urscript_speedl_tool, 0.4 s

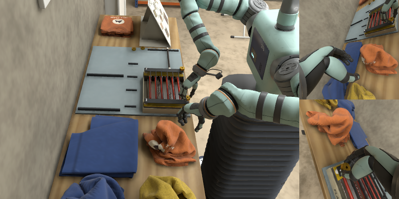R 206 830 982, 1 100 -1, -86 0 -51, 18, tips 12 24 104, 20 54 105, 5 54 105. L 162 672 655, 0 100 1, 77 0 -64, 35, tips 13 -15 105, 20 -62 106, 5 -63 106. Base. Camera 927, 3 66 75, 100 -5 0

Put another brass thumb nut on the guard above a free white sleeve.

speedl(in_tool([0.001, -0.001, 0.009, -0.02, 0.01, 0.00]), a=5) # right
rq_move(246) # right
set_thumb([0.000, 0.000, 0.000]) # right
set_index([0.000, 0.000, 0.000]) # right
set_middle([0.000, 0.000, 0.000]) # right
speedl(in_tool([0.000, 0.000, 0.000, 0.00, 0.00, 0.00]), a=5) # left
rq_move(143) # left
set_thumb([0.000, 0.000, 0.000]) # left
set_index([0.000, 0.000, 0.000]) # left
set_middle([0.000, 0.000, 0.000]) # left
set_base([0.000, 0.000, 0.000])
